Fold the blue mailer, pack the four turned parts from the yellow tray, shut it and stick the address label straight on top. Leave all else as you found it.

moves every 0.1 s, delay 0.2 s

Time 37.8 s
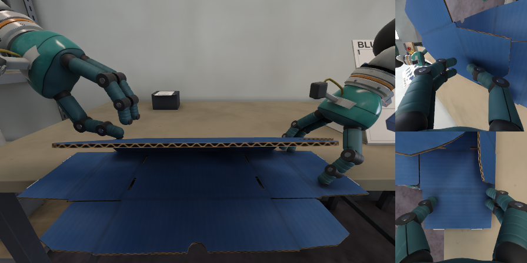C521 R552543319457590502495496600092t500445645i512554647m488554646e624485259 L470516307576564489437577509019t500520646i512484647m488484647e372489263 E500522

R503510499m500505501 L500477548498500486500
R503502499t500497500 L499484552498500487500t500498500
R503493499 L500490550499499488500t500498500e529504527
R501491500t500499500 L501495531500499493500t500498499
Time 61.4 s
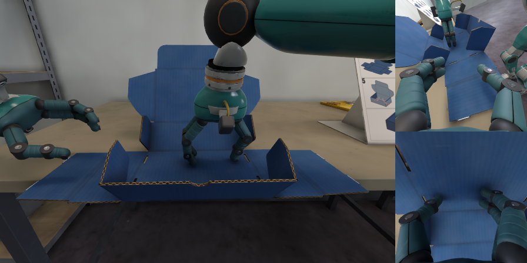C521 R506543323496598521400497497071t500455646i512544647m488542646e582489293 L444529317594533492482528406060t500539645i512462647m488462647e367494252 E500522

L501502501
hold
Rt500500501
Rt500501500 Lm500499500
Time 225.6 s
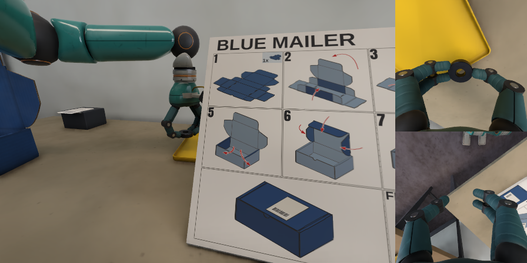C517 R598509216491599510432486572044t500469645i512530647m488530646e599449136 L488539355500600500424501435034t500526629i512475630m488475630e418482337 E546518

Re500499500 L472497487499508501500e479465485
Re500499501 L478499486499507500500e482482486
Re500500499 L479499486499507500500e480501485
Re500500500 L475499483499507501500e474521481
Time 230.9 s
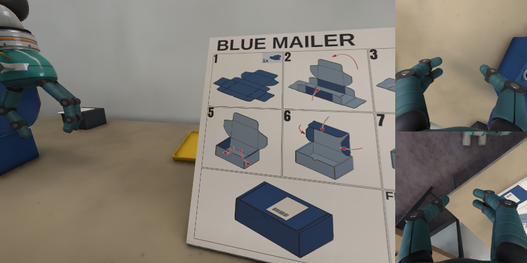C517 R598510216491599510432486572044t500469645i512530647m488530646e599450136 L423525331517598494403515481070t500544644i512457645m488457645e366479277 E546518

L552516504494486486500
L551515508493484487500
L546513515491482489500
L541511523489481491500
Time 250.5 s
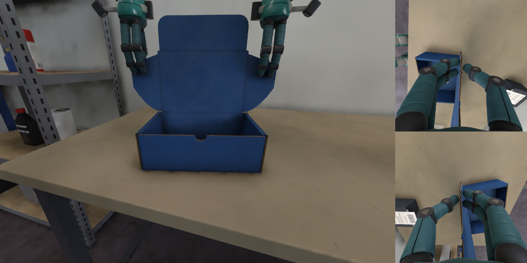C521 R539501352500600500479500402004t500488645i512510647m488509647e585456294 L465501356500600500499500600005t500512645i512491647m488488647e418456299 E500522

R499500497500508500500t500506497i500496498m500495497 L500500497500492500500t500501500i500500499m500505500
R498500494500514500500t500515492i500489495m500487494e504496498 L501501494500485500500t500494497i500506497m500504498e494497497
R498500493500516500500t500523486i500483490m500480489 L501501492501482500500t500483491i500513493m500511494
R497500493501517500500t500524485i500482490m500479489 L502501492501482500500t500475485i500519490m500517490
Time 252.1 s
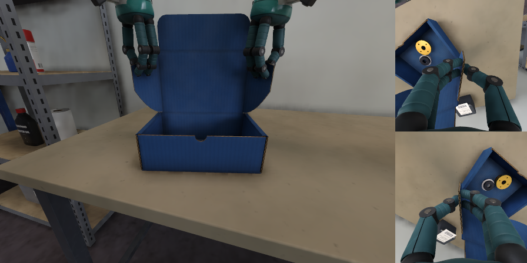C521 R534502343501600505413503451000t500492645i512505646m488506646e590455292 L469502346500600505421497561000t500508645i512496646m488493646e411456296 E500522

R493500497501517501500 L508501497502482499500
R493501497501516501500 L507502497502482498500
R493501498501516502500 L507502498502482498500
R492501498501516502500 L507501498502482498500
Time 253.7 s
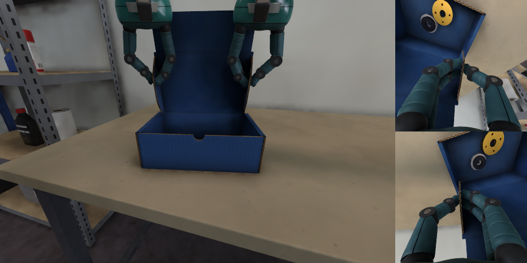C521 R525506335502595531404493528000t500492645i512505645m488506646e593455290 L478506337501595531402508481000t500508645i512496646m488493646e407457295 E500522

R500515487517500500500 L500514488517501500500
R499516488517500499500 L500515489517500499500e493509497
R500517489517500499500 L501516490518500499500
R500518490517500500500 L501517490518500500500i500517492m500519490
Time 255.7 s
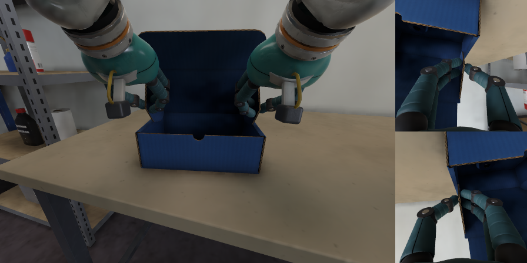C521 R526516323504567574401494510004t500487645i512508645m488509646e596464288 L475516326504567574400506499005t500513645i512492646m488491646e400466292 E500522

R524479497491499498500t500478500i500522501m500521500 L473480499491502501500t500524499i500478500m500479500
R543486504491497497500t500488500m500514500 L454489507492505499500t500512500
R544486508491490494500t500497500 L460503515496514495500m500492500
R534482511492483491500 L478512521500524492500t500498501i500497500
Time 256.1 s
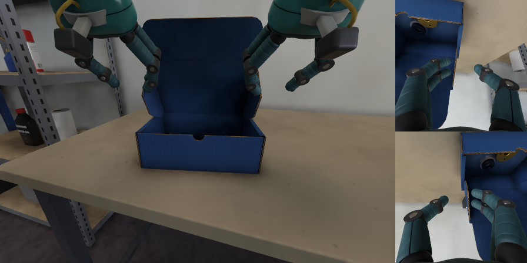C521 R533506320503578563400499506048t500465645i512530647m488530646e603452283 L467506324505577563400503504049t500536645i512470646m488471646e393455287 E500522

R519481514493478489500 L490517522502529490500
R507482514495477488500 L496517520503530490500
R501485512496479489500 L498515516503526491500e489502484
R498488509497483491500e495491502 L499512511503520492500e495498492
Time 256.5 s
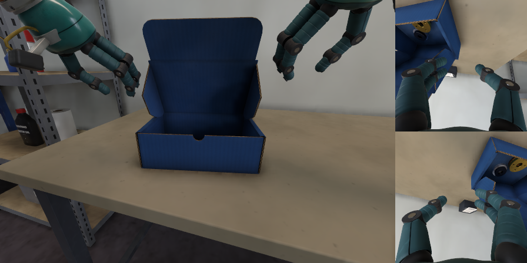C521 R545498325498584553403511479053t500464645i512534647m488534646e616446268 L460510332535575556409515538053t500536645i512466646m488466646e373455268 E500522

R498490508497484492500 L499510509502518493500
R498489508498485492500 L498510509502518493500
R498490507498486493500 L497510508502517494500e499520502
R498491507498486493500 L498509507502516494500e497530500
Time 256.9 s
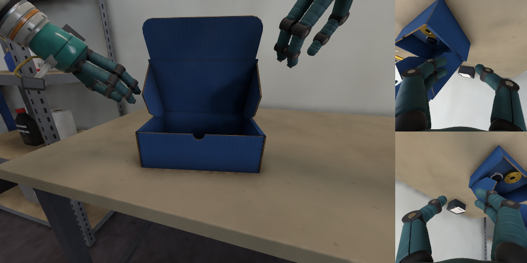C521 R544493329496587548414522454053t500464645i512534647m488534646e615443269 L460514337559568544427523564053t500535646i512466646m488466646e370455263 E500522

R498490508497486493500 L498509506502517494500e500536503
R497488509497483491500 L496511507503522492500e504544506
R497486511496479489500 L494514508503526490500
R496482513496476488500 L492512508504528489500
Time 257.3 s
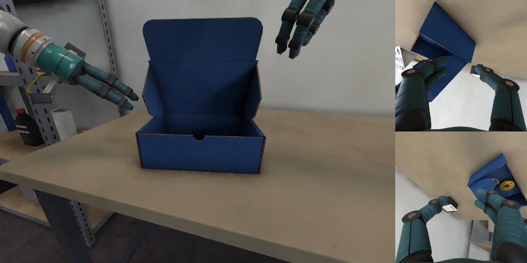C521 R544488332496590544429528436053t500464645i512534647m488534646e613441271 L458519340575560529447527581053t500535646i512466646m488466646e369467264 E500522

R496482513496475488500 L490512508504529489500e531545525
R496483513496475488500 L490512507503525491500e536540526
R496483513495475488500 L491511504502520493500e534527524
R497485511496478489500 L494507502501513496500e524513517
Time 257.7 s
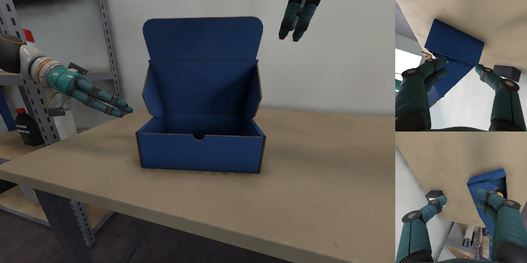C521 R542481337497593537462533414053t500464645i512534647m488534646e607439275 L455523343589545497489528595053t500535646i512466646m488466646e378487272 E500522

R497487509497483491500
R498492505499489495500
R499498501500496498500
R501500500
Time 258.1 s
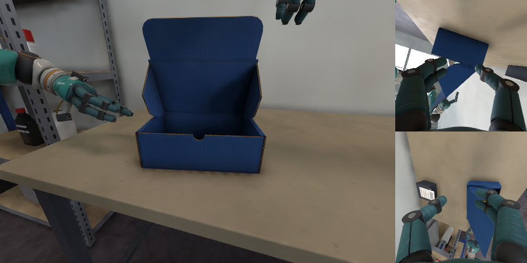C521 R541475341501595531494531405053t500464645i512534647m488534646e600436280 L453525343590540484505526596053t500535646i512466646m488466646e388494279 E500522

R500500500500500500500
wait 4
L501500500
hold
hold
Lt500502500i500498500m500498500
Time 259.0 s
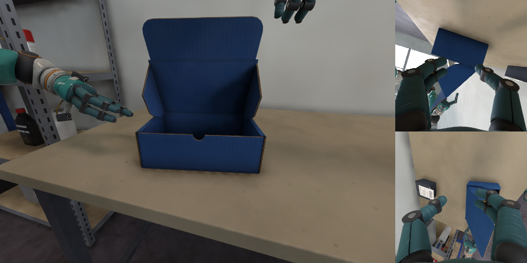C521 R541475341501595531496531405053t500464645i512534647m488534646e599436280 L453526343590541485505526596053t500535646i512466646m488466646e388494279 E500522

Lt500510500i500490500m500490500
Lt500519500i500482500m500482500
Lt500522500i500476500m500476500
Lt500526499i500478500m500478500
Lt500520500i500481500m500481500
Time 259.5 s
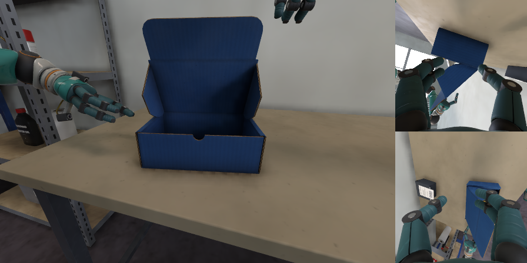C521 R541475341501595531496531405053t500464645i512534647m488534646e599436280 L453526343590541485505526596071t500545646i512457647m488457647e388494279 E500522

hold
Li500491500m500491500
Lt500505500
Lt500503500
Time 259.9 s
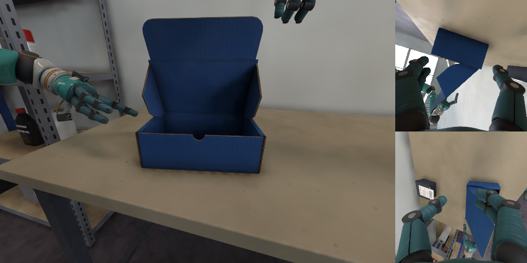C521 R541475341501595531496531405053t500464645i512534647m488534646e599436280 L453526343590541485505526596124t500572646i512431647m488431647e388494279 E500522

hold
R487503495500502500500 L510501502500500497500
R470506487500504500500 L523503504500501494500e516516505
R457506488 L531505504500501493500e521520506
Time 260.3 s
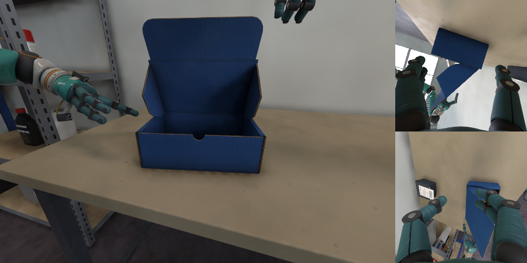C521 R541475341501595531496531405053t500464645i512534647m488534646e599436280 L453526343590541485505526596126t500575646i512426647m488426647e388494279 E500522

R453504495500502500500 L533505503500500493500e521521504
R453501500500501500500 L533504501500499493500e518519502
R452501502 L533504499499499493500e515517501
R452500503 L527502499500499495500
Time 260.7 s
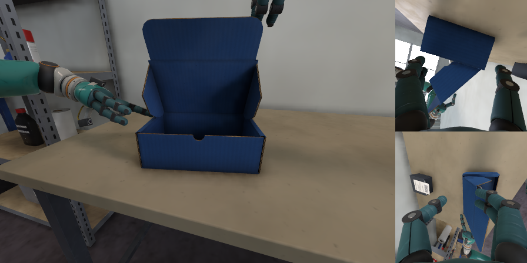C521 R524477338503595531492531405053t500464645i512534647m488534646e589435286 L465527345593532484508526596126t500575646i512426647m488426647e396502281 E500522

R453501503 L520501499500499496500
R453500503e456497507 L511500500
R453501503e455497504
R460500503
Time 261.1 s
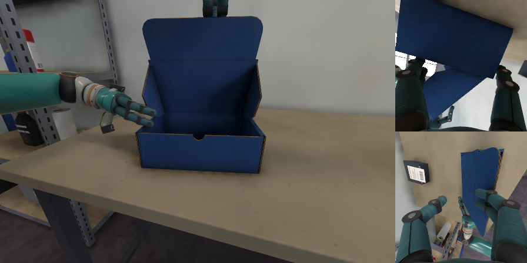C521 R503477339503595531491531405053t500464645i512534647m488534646e570434292 L477528344596524485509526596126t500575646i512426647m488426647e401507281 E500522

R472502501
R485506492499500501500
R494515480497500501500m500501500
R498521477496500500500
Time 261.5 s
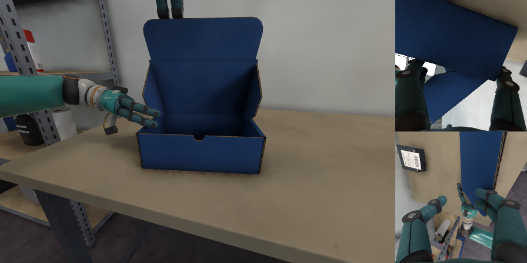C521 R487478340503595530491531405053t500464645i512534647m488534646e553434294 L478528344596524485509526596126t500575646i512426647m488426647e402508281 E500522

R498521481494500500500
R499522486492500501500i500501500 Lm500501500
R499524490491500501500 Lt500499500
R500526495490500501500i500503501m500504501e500513504 Lt500498500m500504502
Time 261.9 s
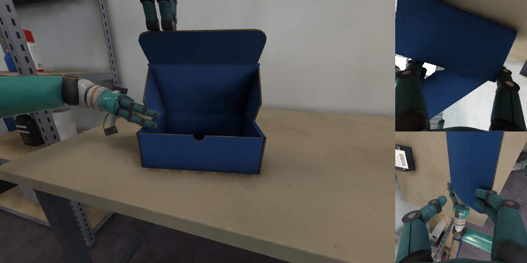C521 R485485332503597524491525404052t500464645i512533646m488533646e554437295 L478528344596524485509525596126t500576646i512426647m488424646e402508281 E500522

R500527499490500501500i500504501m500505501 Lm500505502
R500528504492500500500
R501527508494500500500i500504501m500505501 Lt500498501m500505502
R501526512493500501500i500504501m500505501
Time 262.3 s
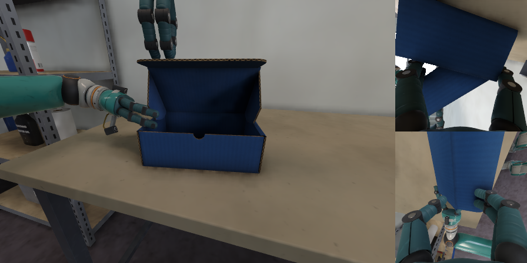C521 R484494329501599510491510401051t500464645i512533646m488532646e554442297 L478528344596524485509525596126t500576645i512426647m488424646e401508281 E500522

R501524515492500501500i500504501m500501500 Lt500497501m500504501
R502519517493500500500m500498500
R502513515494500500500t500502500i500498500m500497499
R502509510t500506499i500493499m500494499
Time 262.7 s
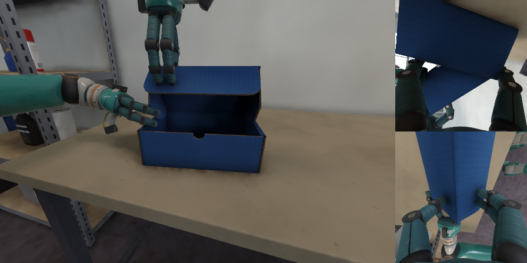C521 R484504333500600499491499400057t500464645i512538647m488538647e551450299 L478527344596523485509525596126t500576645i512426647m488427647e401508281 E500522

R501505505
Rt500504500 Lm500500501
R501503502500500500500 Lt500498502
hold
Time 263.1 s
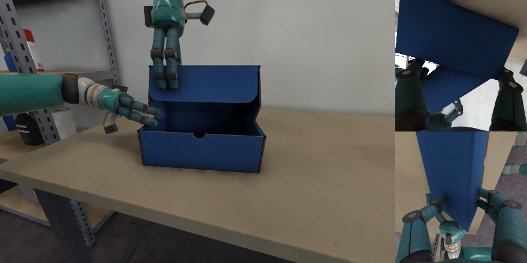C521 R485507337500600493491493401054t500466644i512537646m488537647e547453299 L478527344596523485509525596126t500575645i512426647m488428647e402507281 E500522

Lt500497502m500501500
Lm500501500
Lt500495502
L499500500500504503500
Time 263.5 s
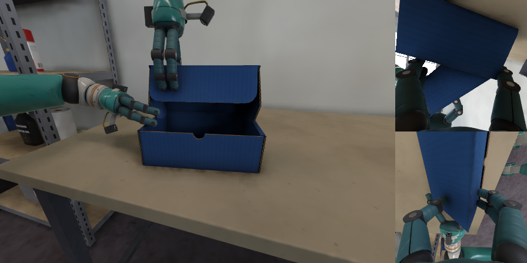C521 R485507337500600493491493401053t500467645i512537646m488536647e547453299 L478527344596523485509526596126t500577645i512426647m488426647e402507281 E500522

L497498501500511507500t500495502
R502502503499501500500t500501500 L497496502500515510500t500495501
R503502506498503500500i500495500m500496500 L497495503501515511500
R503504504501503500500i500496500m500497500 L497495503501512510500
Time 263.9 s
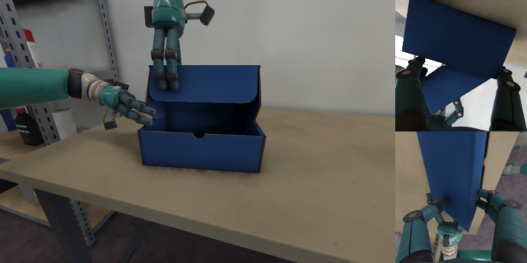C521 R485507337500600493491493401052t500467645i512537646m488536647e547453299 L477527345592530476517526595126t500575646i512426647m488426647e405504285 E500522

R502506499505502500500t500500501i500497500m500498500 L497497503500509507500
R501508496508501499500t500499501i500498500 L497496504501507505500t500500501e526487512
R501509495509500499500i500499500m500499500 L499497502501506505500t500501500e529495508
R501511492511500498500t500499500 L500499500499504503500t500502499m500501500
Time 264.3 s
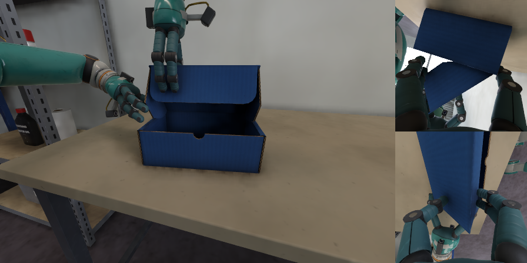C521 R485508338499600497488497401052t500467645i512536646m488536647e548453299 L475526345583541462529527592126t500572646i512426647m488426647e416494294 E500522

R500513490514500498500 Lt500502499
R500515490516500498500t500501500i500497500m500498500e511494499 Lt500502499
R500514490516500499500t500505499i500495499m500496499
R501513491514500499500 L500501500
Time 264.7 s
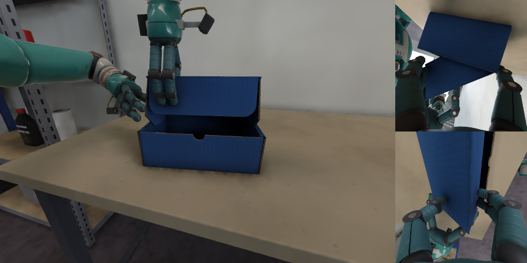C521 R485513334502599516488516402055t500465645i512537646m488536647e553452299 L475526345580543458533528590126t500574646i512426647m488427647e424493296 E500522

R500512492513500499500i500495500m500496500 Lm500499500
R500512492512500499500t500506499
R500511492511500499500
R500510493501500499500i500497500
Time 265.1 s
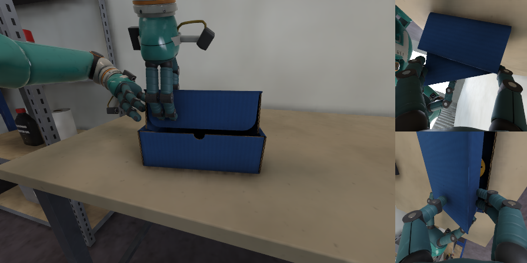C521 R484517330504593536489536408053t500465645i512535646m488535646e555450299 L475526345580543458533528590126t500575645i512426647m488426646e424493296 E500522

R500509495489500500500t500504500i500498500m500499500
R500507497483500502500t500503500i500499500
R500506498481500502500m500499500 L499500501500499500500
R500506499481500502500t500505499i500497499 L493500501500496497500
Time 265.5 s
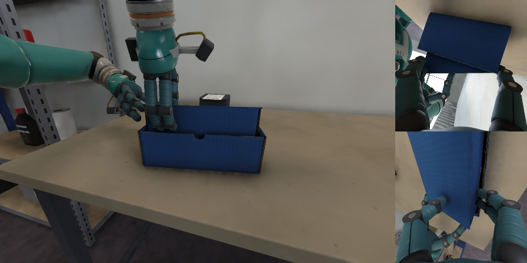C521 R484521328504594533489533406054t500464645i512535647m488535647e555452299 L475526345580543458533528590126t500575645i512426647m488426646e424493296 E500522

R500507498481500502500t500506499i500496499m500497499 L486500502499492494500
R500508498483500502500e496511501 L480501503499488492500
R500508499486500502500t500502500i500499500 L477499503499487491500
R499506499492500501500t500497501i500502501m500502501 L479499502499488492500
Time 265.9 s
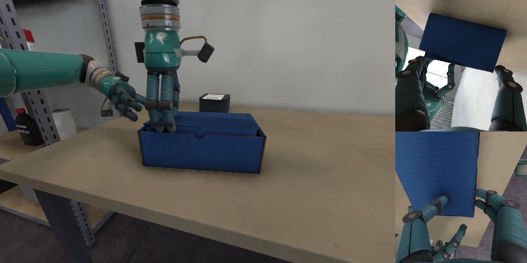C521 R484524326501600507488507401050t500466645i512533646m488533646e555457299 L471526346585538464526527593126t500575645i512426647m488426646e419497293 E500522

R499505498t500496501m500502501 L483500502499490493500
R499506497t500496501 L485500502500492493500
R500507497t500497501 L487500502500492494500e485511487
R500508498 L491500501
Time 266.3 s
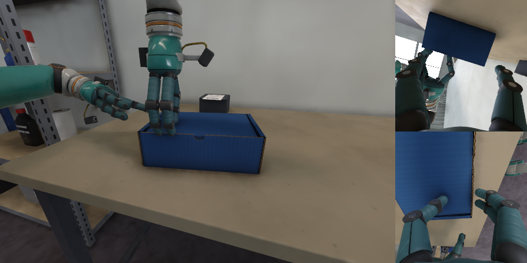C521 R484525326500600498487498401052t500465645i512534647m488535647e554460300 L462525348594528479513526596126t500575645i512426647m488426646e409505286 E500522

Rt500498501 L496501501500498499500
L500500501
hold
hold
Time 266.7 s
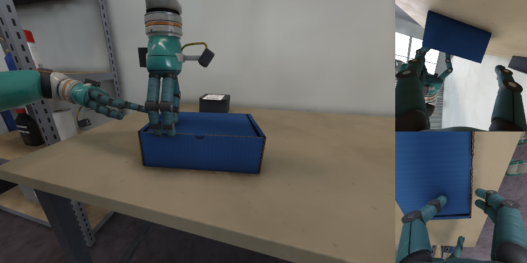C521 R484525325500600499487499401054t500464645i512534647m488535647e554459300 L459525348596524485508525596126t500575645i512426647m488426646e405508283 E500522

Rt500499502
hold
L500501501
L500501502
Rt500499501
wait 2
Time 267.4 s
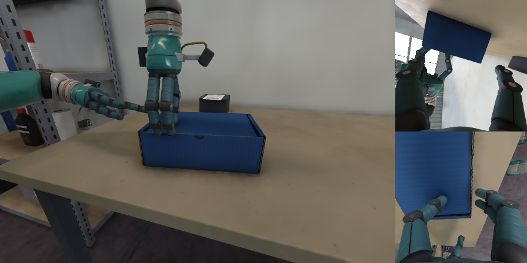C521 R484525326500600500487499401053t500464646i512534647m488535647e554459300 L459525349596524485508525596126t500575645i512426647m488426646e405508283 E500522

R500497499t500508500i500492500m500492500 L484485502499500500500t500492500i500508499m500508500
R500487499t500512500i500488500m500488500 L469472503498498502500t500487500i500512499m500512500
R501477501t500513500i500488500m500488500 L472472498495493508500t500488500i500510499m500511500
R503473500t500508498i500494499m500494499 L484480491491488515500t500492500i500511500m500511500
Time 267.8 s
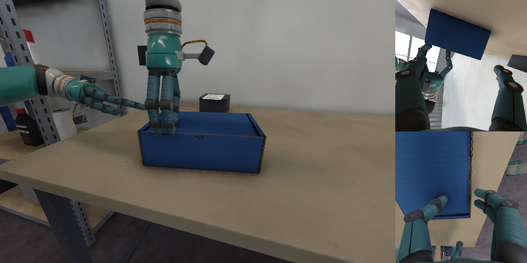C521 R484524325500600498487498401046t500467646i512530647m488531647e554459300 L455521349596524485508527596121t500570646i512432647m488431647e404507283 E500522

R502471499498505502500t500504500i500497500m500497500 L492488486488484519500t500494500i500512500m500511500
R497469498497513506500t500501500m500498500e509485498 L497493483487482521500t500495500i500512500m500511500e464494473
R492475500496521510500i500499500e510489498 L499497480486480522500t500494500i500512500m500511500e466486476
R488486505495527512500 L499496478485480523500t500493500i500512500m500511500
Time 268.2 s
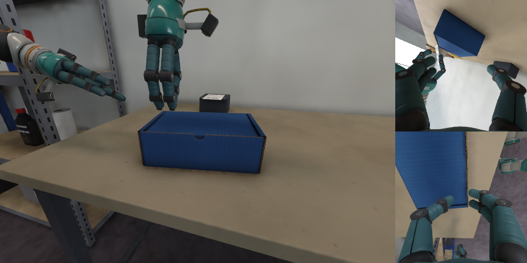C521 R485512325497600496482495402027t500478645i512522647m488522647e556454299 L448513345589545498482538591095t500558646i512446647m488445647e391505275 E500522

R486496510495529513500 L497495477485480523500t500492500i500512500m500511500
R485501513495530513500 L495495475485480522500t500492500i500512500m500512500
R485501515495530513500 L494493473485480522500t500492500i500512500m500512500
R485501515495529513500e510507500 L493491472485481523500t500491500i500512500m500512500
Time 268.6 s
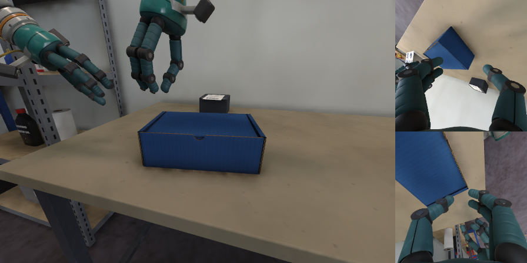C521 R479507327477597495447483417026t500478646i512521647m488521647e560453299 L447513336567574509443543570073t500550646i512461647m488459647e378497267 E500522

R487501516495529513500e510505500 L492490470485481523500t500491500i500512500m500512500
R487500518495530513500 L492488468485480523500t500489500i500512500m500513500
R488499519496530514500 L493488471487482521500t500488500i500505500m500511500e503467511
R489500520496530514500 L494490477489486516500t500488500i500505500m500506500e502467508
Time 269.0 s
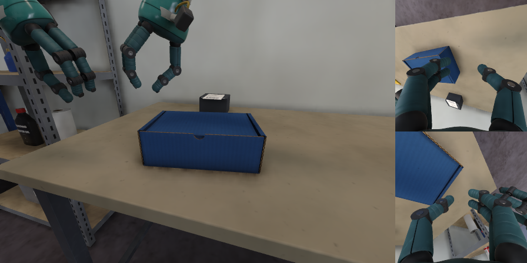C521 R472506335458591503422465449026t500478646i512521647m488521647e563456299 L443509323535594506414530541048t500539646i512475647m488473647e374483268 E500522

R490499520495530513500 L496493485493491510500t500487500m500503500e502478505
R491500521495530513500 L499497493t500497499i500503499m500504499
R493499522495530513500 Lt500490496i500510497m500509497
R494500522495530514500 L500500500499500500500t500497499i500501499m500502499
